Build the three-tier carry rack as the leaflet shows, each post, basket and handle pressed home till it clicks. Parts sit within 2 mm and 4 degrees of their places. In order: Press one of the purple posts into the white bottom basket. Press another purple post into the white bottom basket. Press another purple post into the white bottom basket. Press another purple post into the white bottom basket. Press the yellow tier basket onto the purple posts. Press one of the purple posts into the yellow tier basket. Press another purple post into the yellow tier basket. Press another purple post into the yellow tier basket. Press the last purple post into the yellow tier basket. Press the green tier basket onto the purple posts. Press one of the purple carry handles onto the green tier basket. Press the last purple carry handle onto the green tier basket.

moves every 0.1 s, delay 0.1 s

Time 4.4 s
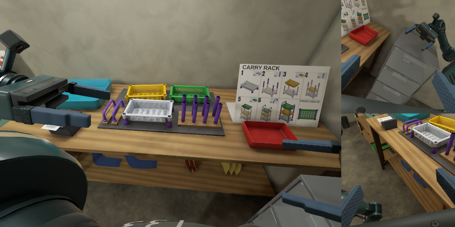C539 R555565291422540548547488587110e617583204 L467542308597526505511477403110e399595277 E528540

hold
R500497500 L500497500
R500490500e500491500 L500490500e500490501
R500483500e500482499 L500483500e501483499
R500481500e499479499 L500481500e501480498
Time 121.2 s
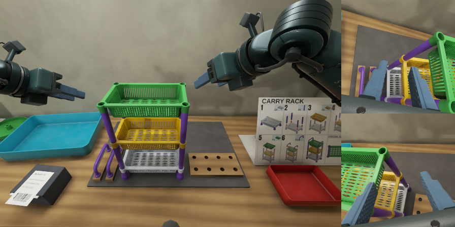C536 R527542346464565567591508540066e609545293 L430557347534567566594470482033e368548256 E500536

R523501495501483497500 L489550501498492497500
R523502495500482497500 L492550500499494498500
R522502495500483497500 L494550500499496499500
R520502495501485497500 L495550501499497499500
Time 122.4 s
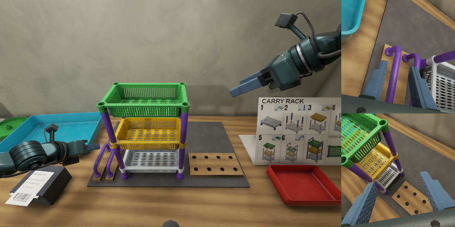C536 R544543342444568547564500577066e623549276 L424616349528568568593462499033e368557251 E500536

hold
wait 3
R500501500
hold
hold
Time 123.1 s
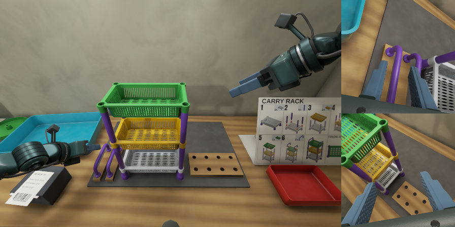C536 R544543342444568547564500577066e623549276 L424616349528568568593462499033e368558251 E500536

hold
L503506502
L506513505
L508519506499500500500
L508520505
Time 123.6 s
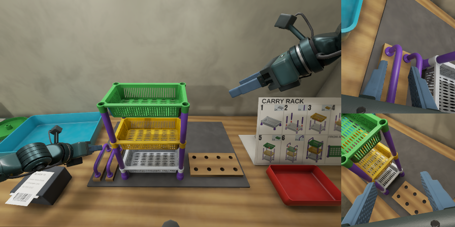C536 R544543342444568547564500577066e623549276 L425618349528568568593462499033e369560253 E500536

L507517504
L506513504
L503508502
hold
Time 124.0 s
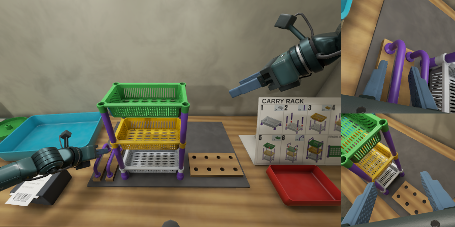C536 R544543342444568547564500577066e623549276 L428626352528568567593462499033e372566256 E500536

hold
L500500500500500500467
hold
hold
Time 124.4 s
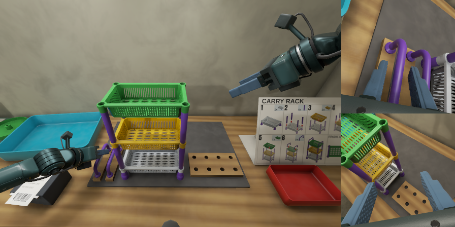C536 R544543342444568547564500577066e623549276 L428627352528568568593462499028e372567256 E500536

hold
hold
hold
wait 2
L500491500
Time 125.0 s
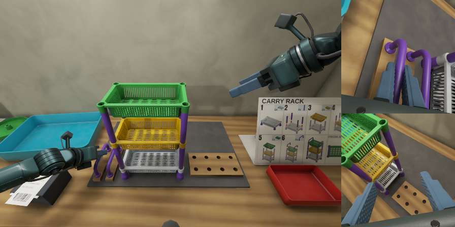C536 R544543342444568547564500577066e623549276 L428627352528568568593462499012e372567256 E500536

L500481500
L500469500
L500459500
L501452499
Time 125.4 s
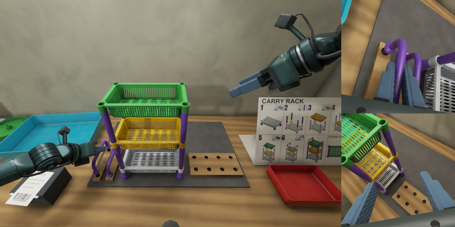C536 R544543342444568547564500577066e623549276 L428619352528568568593463499012e371563255 E500536

L500449499
L500449499
L501449500
L501449500e498486502
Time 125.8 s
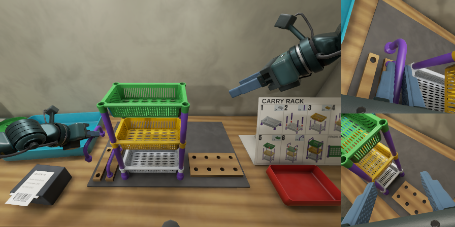C536 R544543342444568547564500577066e623549276 L428600352528568568593463500012e369556254 E500536

L500449500e499486504
L500449500
L501449500
L504449500
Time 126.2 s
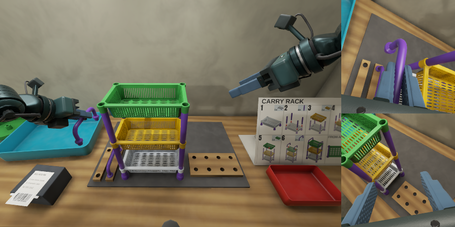C536 R544544342444568547564500577066e623549276 L428574352528568568593463499012e368550256 E500536

L507449500
L512451500500500499500
L518453500
L527457500
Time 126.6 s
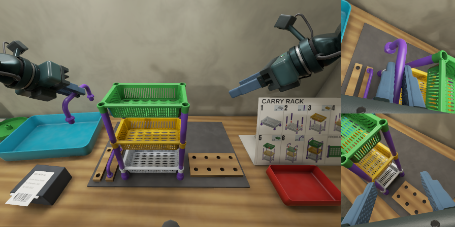C536 R544544342444568547564500577066e623549276 L431554352528568568593463499012e371548265 E500536

L534462501
L540470501
Re500501500 L545477501e527483535
L548484501
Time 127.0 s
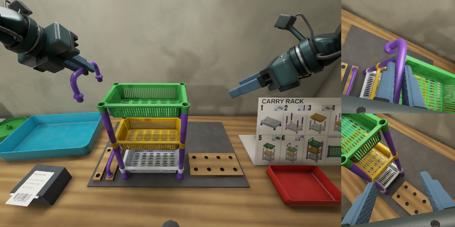C536 R544544342444568547564500577066e623549276 L446535352528568567593462499012e381543282 E500536

L550490501
L551495501
L551498501501500500500
L552499501
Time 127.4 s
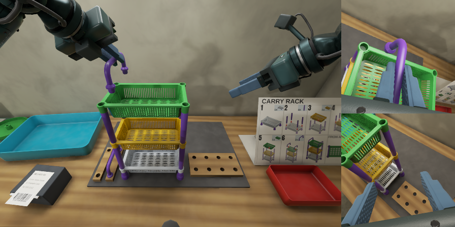C536 R544544342444568547564500577066e623549276 L468530353528568567593463500012e395537296 E500536

L552500501
L551500501
L551500501
L548500500
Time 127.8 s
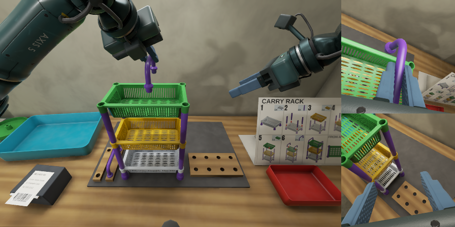C536 R544544342444568547564500577066e623549276 L491530353528568568593463499012e413532306 E500536

L544501500
L531504500
L518506500
L507505501
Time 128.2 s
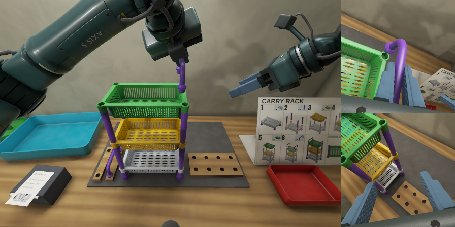C536 R544544342444568547564500577066e622549276 L509531353528568568593463499012e428529310 E500536

hold
L500500500
hold
L500501499
L500506500500499500500
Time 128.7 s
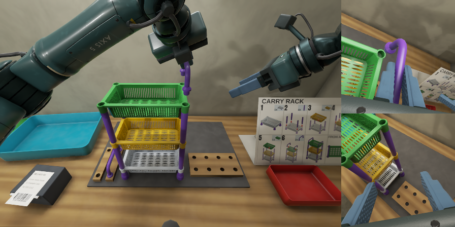C536 R544544342444568547564500577066e623549276 L511532353528568568593462499012e430529311 E500536

L499512501
L500513500
L500511500499500500500
L500510500
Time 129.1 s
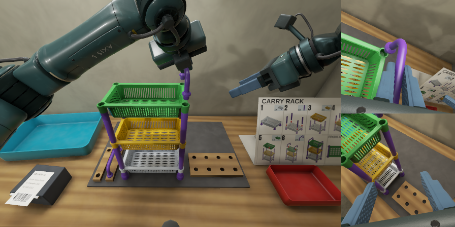C536 R544544342444568547564500577066e623549276 L511536353528568568593462500012e429532311 E500536

L500509500
L500508500
L499507500
L500505500
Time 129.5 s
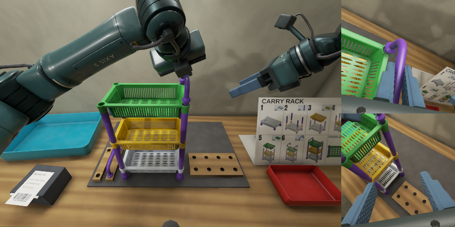C536 R544544342444568547564500577066e623549276 L511540353528568568593462500012e428534311 E500536

hold
hold
hold
L500504500
L500508500
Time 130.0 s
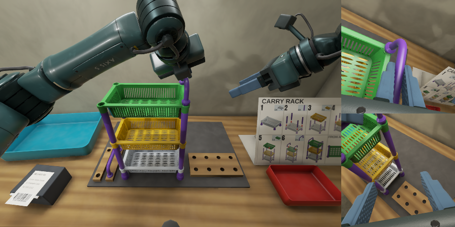C536 R544544342444568547564500577066e623549276 L511541353528568568593462500012e428535311 E500536

L500510500499500500500
L500511500498500501500
L500514500
L500515500497500502500
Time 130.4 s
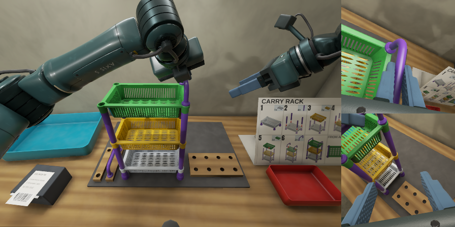C536 R544544342444568547564500577066e623549276 L511543353528568568592462500012e428536311 E500536

L500515500
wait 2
L500511501
L500507501498500501500
L500504501499500500500
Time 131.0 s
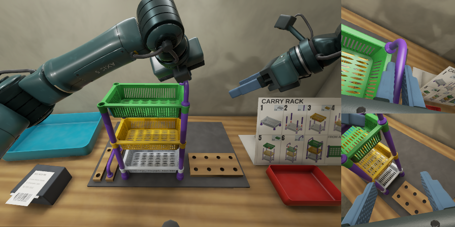C536 R544544342444568547564500577066e623549276 L511543353528568568593462500012e428536311 E500536

L500501500500500500521
L500500500
hold
hold
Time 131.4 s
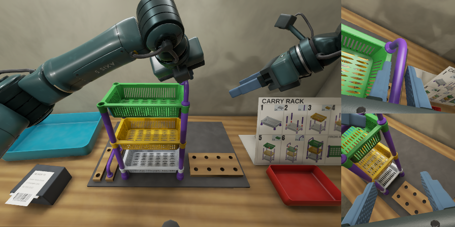C536 R544544342444568547564500577066e623549276 L511543353528568568593462500027e428536311 E500536

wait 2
L499499500
L497493496
L493485492
L488478489
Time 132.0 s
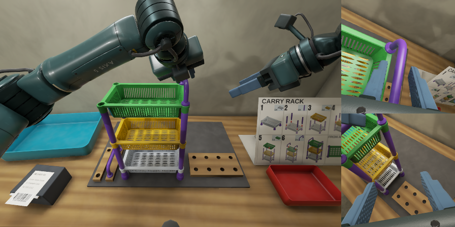C536 R544544342444568547564500577066e623549276 L511541353528568568593462500033e427535311 E500536

L481475487
L468482491499500498500
L457492496498501496500
L450499499498501495500
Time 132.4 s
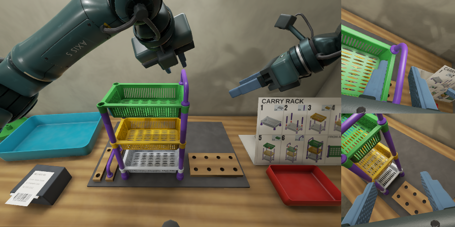C536 R544544342444568547564500577066e622549276 L502532348529568568592461500033e420531309 E500536

L448500499498501495500
L447500499498501495500
L448501499499501495500
L448503499499501495500
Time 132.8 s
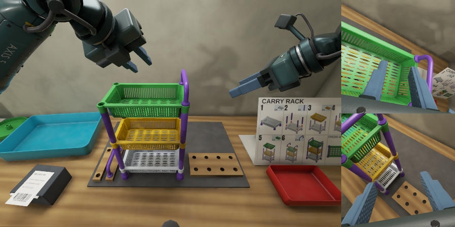C536 R544544342444568547564500577066e623549276 L479531347535567565589454500033e400538300 E500536

L448506499498501495500
L450511499498501496500
L452517500499501496500
L456526500499501496500e470512454
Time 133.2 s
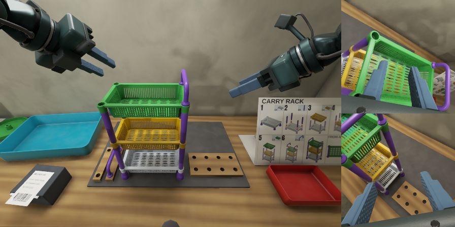C536 R544544342444568547564500577066e623549276 L459533347541566564585448499033e383546284 E500536

Re501498499 L461533500499501496500e473509451
L468541500499500497500
L475546500499500498500
L484550500
